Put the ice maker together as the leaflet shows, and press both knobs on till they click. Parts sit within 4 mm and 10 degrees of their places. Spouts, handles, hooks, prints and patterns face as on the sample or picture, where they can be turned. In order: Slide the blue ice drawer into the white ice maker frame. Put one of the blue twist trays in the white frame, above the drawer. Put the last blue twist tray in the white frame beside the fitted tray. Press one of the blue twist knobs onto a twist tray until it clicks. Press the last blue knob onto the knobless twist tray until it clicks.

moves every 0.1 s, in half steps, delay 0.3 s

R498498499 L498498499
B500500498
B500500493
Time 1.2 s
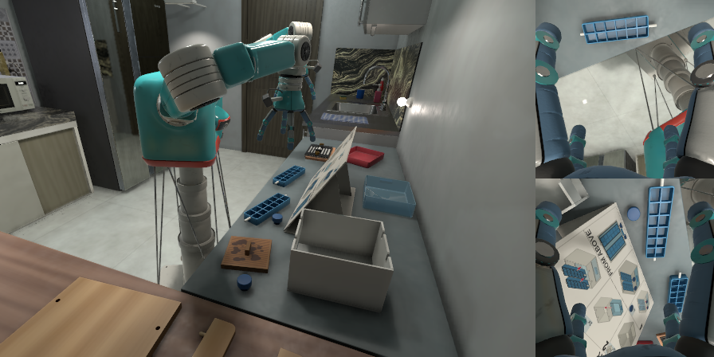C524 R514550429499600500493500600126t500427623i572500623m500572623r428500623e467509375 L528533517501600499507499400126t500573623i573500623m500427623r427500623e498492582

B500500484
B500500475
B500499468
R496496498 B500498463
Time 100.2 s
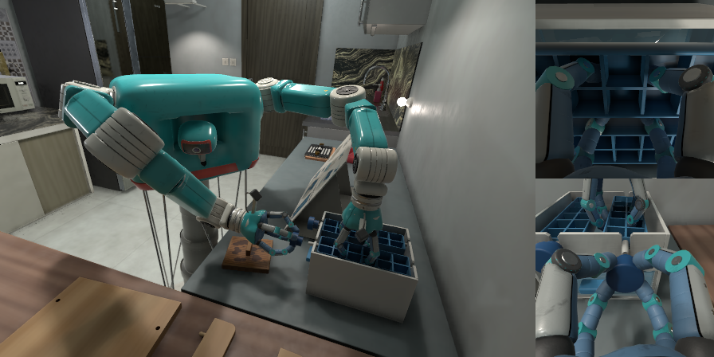C524 R517597381594511467470571436027t500481621i519500621m500522622r479500622e440535362 L553597371500600500409500458041t500529622i530500622m500474621r474500622e556528442

R519498493i480502490m497474485r526502485
R516496494i480502490m497474485r526502485 Li464501479m501530482r531501481
R518498495i480502490m497474485r526502485 Li464501479m501530482r531501481
R518498495i480502490m497474485r526502485 L494502504i464502479m501530482r531502481
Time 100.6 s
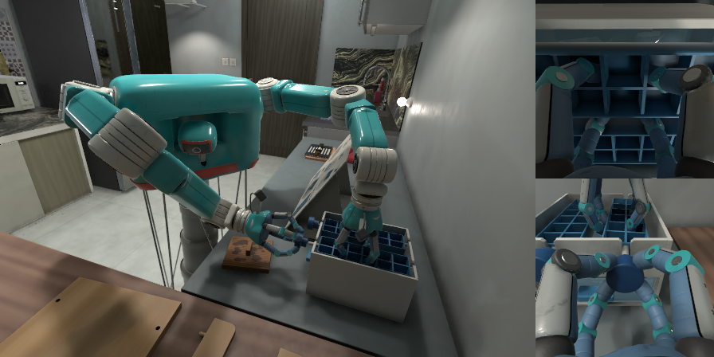C524 R520597380594510466469571436027t500481621i519500621m500522622r479500622e440535362 L553597371500600500409500458041t500529622i530500622m500474621r474500622e556528442

R512498497i480502490m497474485r526502485 L488502506i464502479m501530482r531502481
R511496496t500516492i476502487m497471482r529502482 L481502507502500501500i464502479m501530482r531502481
R516496494t500518490i473502484m497468478r532501478 L476502509i464502479m501530482r531502481
R519496493t500520488i470502481m498465475r535501474 L471502511i464502480m501530483r531502482
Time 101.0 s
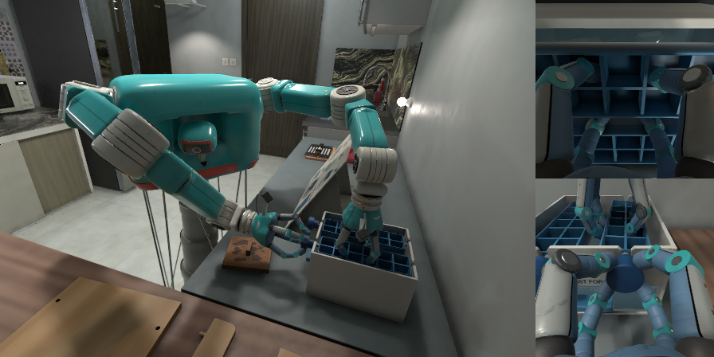C524 R524597379594510467470571436027t500482621i519500621m500522622r479500622e441536363 L554597371501600500410501457041t500529622i530500622m500475621r475500622e556528442

R519496493500500500500t500521487i469500478m500466477r534500476 L468502511m500531481r531500481
R521496492 L468502511
Ri469500479r534500477
hold
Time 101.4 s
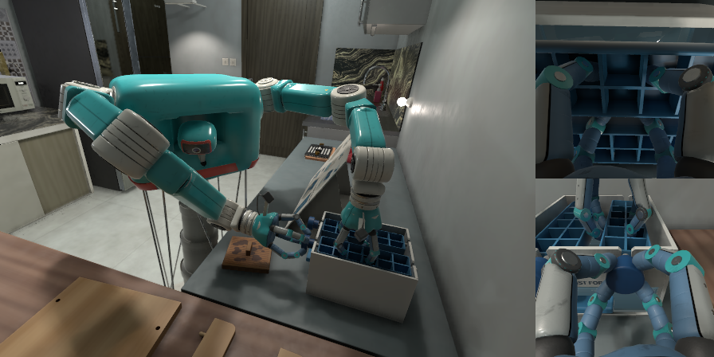C524 R524598378594510467470571436026t500482620i518500620m500522621r479500621e441536363 L553597372502600499410502456040t500529622i531500622m500476621r475500621e557528442

hold
R516496494 L472502509
R513496495 L480502506
R508496497 L485502504
R503496499 L492502503
R499496502 L497502501
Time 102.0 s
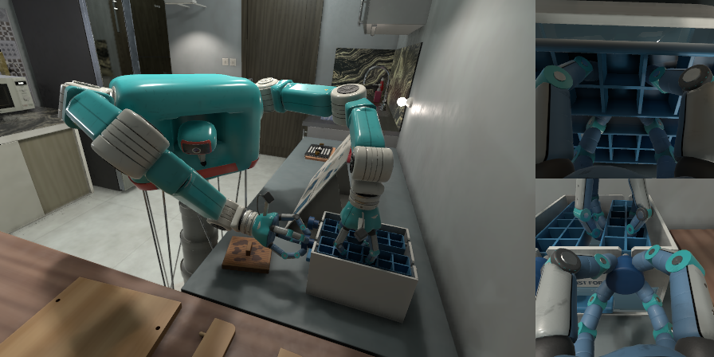C524 R524598378594511467470571436026t500482620i518500619m500522621r479500621e441536363 L553597372502600499411502455039t500529622i532500622m500476621r475500621e557528443

R495498502 L500502500
R492498503
hold
hold
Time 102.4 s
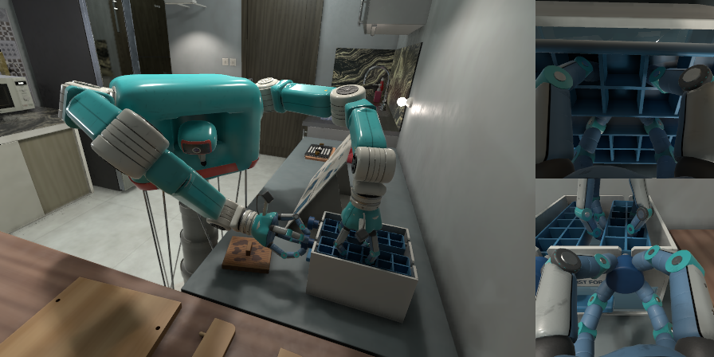C524 R524597379594510467470571436026t500482620i518500620m500522621r479500622e441536363 L553597371501600500410501456039t500529622i531500622m500476621r475500621e556528442

hold
R491498505 L495500502
R488498506 L489500504
R484498506 L486500507
R481498507 L483500508
